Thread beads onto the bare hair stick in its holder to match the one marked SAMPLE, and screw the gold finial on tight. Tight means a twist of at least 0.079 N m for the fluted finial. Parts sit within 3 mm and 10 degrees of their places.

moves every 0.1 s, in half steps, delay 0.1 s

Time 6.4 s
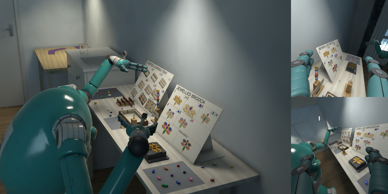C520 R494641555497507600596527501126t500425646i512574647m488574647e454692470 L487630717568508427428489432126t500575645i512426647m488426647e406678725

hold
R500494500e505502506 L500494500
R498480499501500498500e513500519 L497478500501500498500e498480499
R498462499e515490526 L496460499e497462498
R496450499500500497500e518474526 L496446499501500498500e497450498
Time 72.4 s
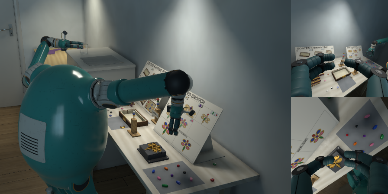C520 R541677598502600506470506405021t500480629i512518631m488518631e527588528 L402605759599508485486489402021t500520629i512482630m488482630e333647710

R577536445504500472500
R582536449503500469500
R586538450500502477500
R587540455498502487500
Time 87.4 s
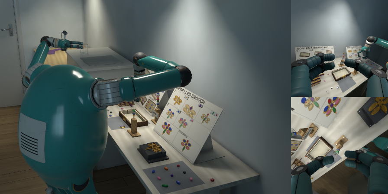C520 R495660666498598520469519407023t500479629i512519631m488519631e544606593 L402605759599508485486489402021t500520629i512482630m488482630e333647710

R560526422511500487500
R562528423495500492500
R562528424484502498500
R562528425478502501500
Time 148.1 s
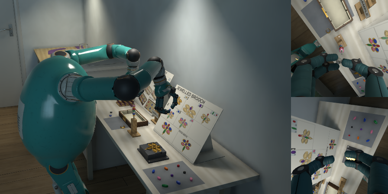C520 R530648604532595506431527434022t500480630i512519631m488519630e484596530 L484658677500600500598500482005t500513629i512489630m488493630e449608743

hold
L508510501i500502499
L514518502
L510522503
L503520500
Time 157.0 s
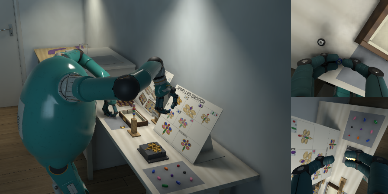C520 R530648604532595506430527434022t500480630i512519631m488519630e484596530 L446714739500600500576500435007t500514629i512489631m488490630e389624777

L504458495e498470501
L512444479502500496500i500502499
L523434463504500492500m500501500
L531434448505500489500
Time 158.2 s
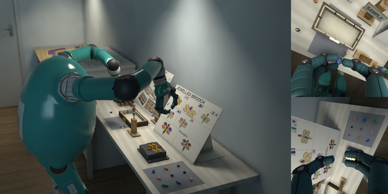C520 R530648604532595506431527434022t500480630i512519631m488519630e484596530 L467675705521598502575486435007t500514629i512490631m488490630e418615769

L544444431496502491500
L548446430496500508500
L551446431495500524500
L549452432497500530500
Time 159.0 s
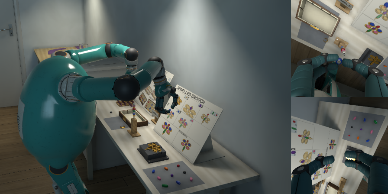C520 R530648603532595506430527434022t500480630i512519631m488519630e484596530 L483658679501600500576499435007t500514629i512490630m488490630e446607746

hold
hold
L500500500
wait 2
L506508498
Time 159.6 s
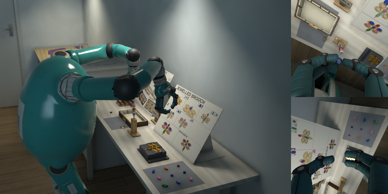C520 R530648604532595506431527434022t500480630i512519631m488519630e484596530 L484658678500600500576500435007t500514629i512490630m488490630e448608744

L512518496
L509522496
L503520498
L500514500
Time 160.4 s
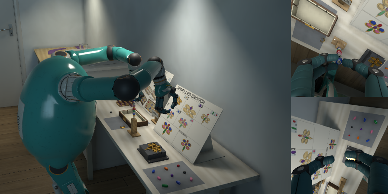C520 R530648604532595506431527434022t500480630i512519631m488519630e484596530 L486664678500600500576500435007t500514629i512490630m488490630e449611743

L500506500
hold
hold
hold
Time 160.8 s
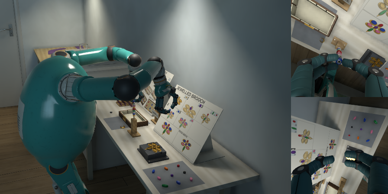C520 R530648604532595506431527434022t500480630i512519631m488519630e484596530 L486665678500600500576500435007t500514629i512490630m488490630e449611743

L500504500
L500510500
L498514501
L500512500
L500506500
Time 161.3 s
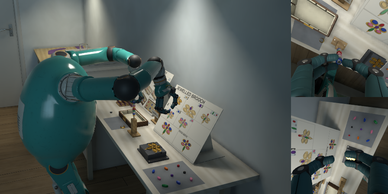C520 R530648604532595506431527434022t500480630i512519631m488519630e484596530 L486667678500600500576500435007t500514629i512490630m488490630e449613743

hold
hold
Li500501500
hold
Lt500501500i500499500m500499500
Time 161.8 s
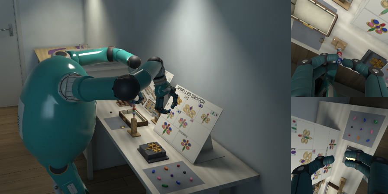C520 R530648604532595506431527434022t500480630i512519631m488519630e484596530 L486667678500600500576500435007t500514629i512490631m488490630e449613743

Lt500503500i500498500m500497500
Lt500504500i500496500m500496500
Lt500505500i500494500m500494500
Li500494500m500494500
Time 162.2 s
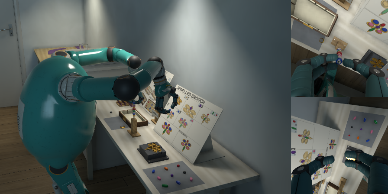C520 R530648604532595506431527434022t500480630i512519631m488519630e484596530 L486667678500600500576500435013t500517629i512487631m488487630e449613743

Lm500495500
hold
hold
hold
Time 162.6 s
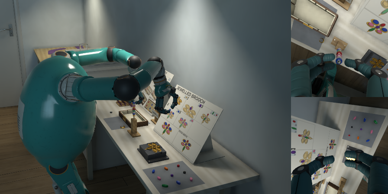C520 R530648604532595506431527434022t500480630i512519631m488519630e484596530 L486667678500600500576500435021t500520629i512482631m488482630e449613743

hold
L500494500
L500478500
L498462504
L483460525500494493500
L468466548497486482500
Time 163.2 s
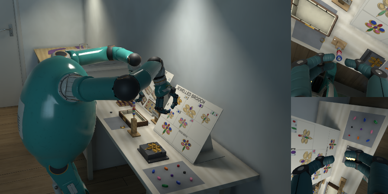C520 R530648603532595506431527434022t500480630i512519631m488519630e484596530 L485662678501600500576499435021t500520629i512482631m488482630e447609745

L457486563497482475500
L454506569499482471500
L450518571499478471500
L450522574500476476500
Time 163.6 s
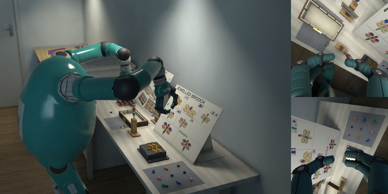C520 R530648604532595506431527434022t500480630i512519631m488519630e484596530 L478659690518598499582485444021t500520629i512482631m488482630e435608758

L451524575499474496500e415500550
L453526574498470514500e427496536
L455528575497468520500e430498529
L455528575496468518500e427498526
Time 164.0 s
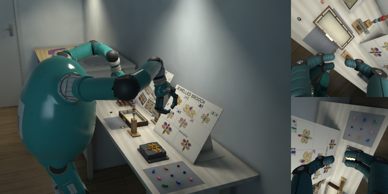C520 R530648604532595506431527434022t500480630i512519631m488519630e484596530 L467664707523597502590479462021t500520629i512482631m488482630e416609770

L452528577496468515500e422496522
L452528577497466512500e421494518
L452526577497464510500
L453530574497464510500
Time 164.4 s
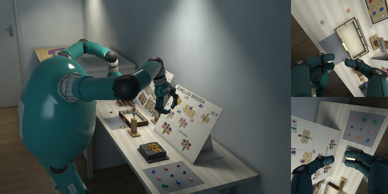C520 R530648604532595506431528434022t500480630i512519631m488519630e484596530 L457670723512599504598489486021t500520629i512482631m488482630e398608775

L451526575499464506500
L451528575500464500500
L449528577502464499500
L449528577503464498500
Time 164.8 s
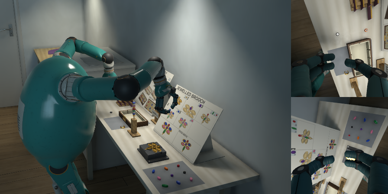C520 R530648604532595506431528434022t500480630i512519631m488519630e484596530 L445678742507600504598493517021t500520629i512482631m488482630e375603776

L451528578505464494500
L451528578509466491500
L449528577510466490500
L449528577513468491500
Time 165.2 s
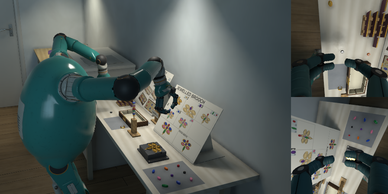C520 R530648604532595506431527434022t500480630i512519631m488519630e484596530 L434684759510599511590487542021t500520629i512482631m488482630e360596771

L448530578513468491500
L448532578510470493500
L452534577497472502500
L457534573483476510500
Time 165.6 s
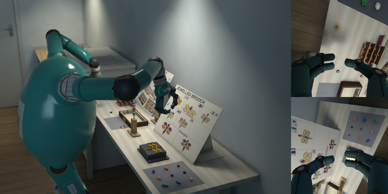C520 R530648604532595506431528434022t500480630i512519631m488519630e484596530 L423691776511597520576479561022t500520629i512482631m488482630e354592768

L460538567475480510500
L464542559474482509500
L475542543480486507500
L486536525489492505500
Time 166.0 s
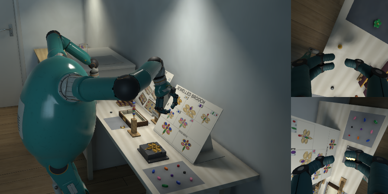C520 R530648604532595506431527434022t500480630i512519631m488519630e484596530 L414700790502600503567496574021t500520629i512482631m488482630e357597770

L494520509495496504500
L498508501
L500502500
hold
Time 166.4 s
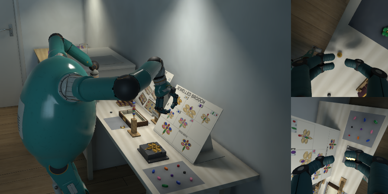C520 R530648604532595506431527434022t500480630i512519631m488519630e484596530 L413703792500600500565501576021t500520629i512482631m488482630e358599771

hold
hold
L503516500
L504532499
L503538500
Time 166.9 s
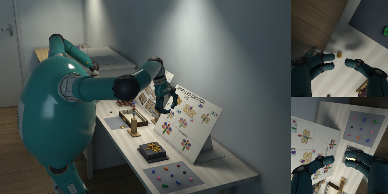C520 R530648604532595506431527434022t500480630i512519631m488519630e484596530 L414707792500600500565500576021t500520629i512482631m488482630e360601772

L501536502
L502528499
L500522500
L500514500
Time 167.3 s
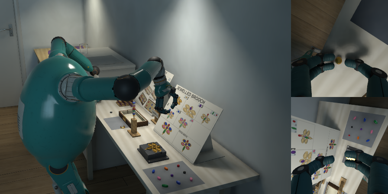C520 R530648604532595506431527434022t500480630i512519631m488519630e484596530 L414713792500600500565500576021t500520629i512482631m488482630e361604773

L500508500
hold
hold
L500502500i500499500
Lt500499500
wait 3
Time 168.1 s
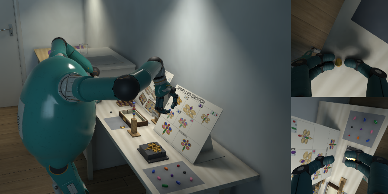C520 R530648603532595506431527434022t500480630i512519631m488519630e484596530 L414714792500600500565500576021t500519629i512482630m488481630e362606774

L500504500
L500506500t500500501m500500501
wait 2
L499502498t500501501
L499498498i500499501
hold
L502502499i500501500
L502504499i500501500
L502506499
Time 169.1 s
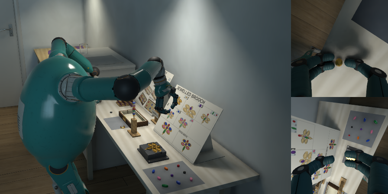C520 R530648604532595506431527434022t500480630i512519631m488519630e484596530 L414714792500600500565500576021t500520630i512481631m488482631e362606774

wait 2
Lt500495500i500505500m500505500
hold
Li500505500m500505500
Lt500497500i500505500m500505500
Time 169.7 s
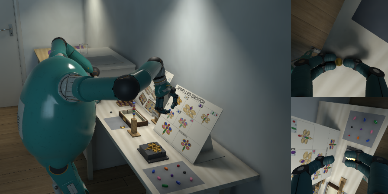C520 R530648603532595506430527434022t500480630i512519631m488519630e484596530 L414714792500600500565500576012t500515629i512486630m488486630e362606774

Lt500497500i500505500m500505500
Lt500497500i500505500m500505500
Lt500501500i500500501m500499500
Lt500499499i500501499m500500499
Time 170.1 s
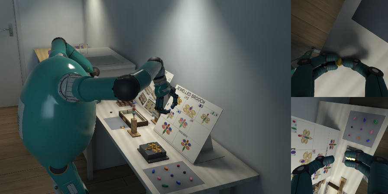C520 R530648603532595506431527434022t500480630i512519631m488519630e484596530 L414714792500600500565500576007t500514629i512490631m488490630e362606774

L500506500t500498498m500501499
Lt500497499i500502499m500502499
Lm500502500
hold
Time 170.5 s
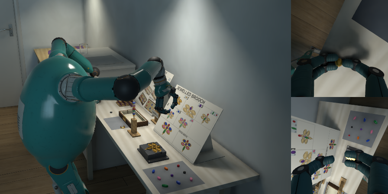C520 R530648603532595506431527434022t500480630i512519631m488519630e484596530 L414715792500600500565500576007t500514628i512489630m488490630e362606774

hold
L500498500
L500488500
L502472499
L504458492503498498500
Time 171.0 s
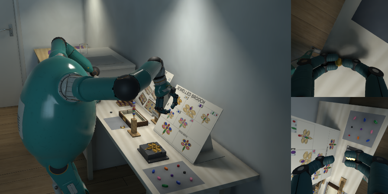C520 R530648604532595506431527434022t500480630i512519631m488519630e484596530 L414712792500600500565500576007t500513629i512489630m488490630e361604773

L516450474511498495500
L527446453520496490500
L536450437527494486500
L540454429527494483500
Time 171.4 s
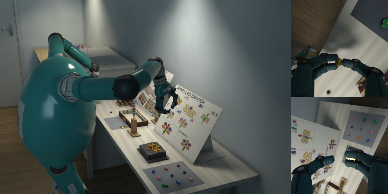C520 R530648604532595506431527434022t500480630i512519631m488519630e484596530 L420700783507599514562485577007t500513629i512489630m488490630e357596770

L546458424515492487500
L551462421501492492500i500503499m500503499
L553464419489492498500
L553464419481490504500e539520519
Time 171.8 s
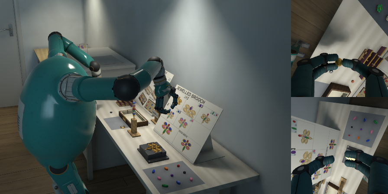C520 R530648604532595506430527434022t500480630i512519631m488519630e484596530 L430691766513598518557478579007t500514629i512490630m488490630e360598771

L553464419479490505500e551522519
L554464418484490505500e559526519
L551468418486488505500e572532517
L553466419491488504500e578530515
